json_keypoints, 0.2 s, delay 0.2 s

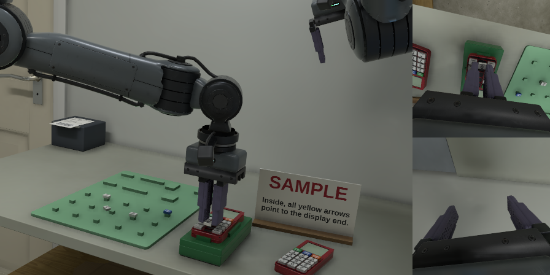R 595 -187 364, 30 -30 -91, -11 93 -34, 94. L 233 -49 73, 0 0 -100, 0 100 0, 14. Base. Camera -502 -337 406, 90 38 -24, 40 -91 8
{"right": {"points": [559.0, -151.3, 472.6, 600.8, -240.3, 383.3, 588.8, -133.9, 344.3]}, "left": {"points": [233.5, -48.5, 193.0, 233.1, -31.7, 73.0, 233.1, -65.7, 73.0]}, "base": [0.0, 0.0, 0.000]}

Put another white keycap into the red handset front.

{"right": {"points": [559.0, -151.3, 472.6, 600.8, -240.3, 383.2, 588.7, -133.8, 344.3]}, "left": {"points": [233.9, -47.8, 190.5, 233.5, -34.3, 70.4, 233.6, -62.4, 70.5]}, "base": [0.1, -0.1, 0.000]}
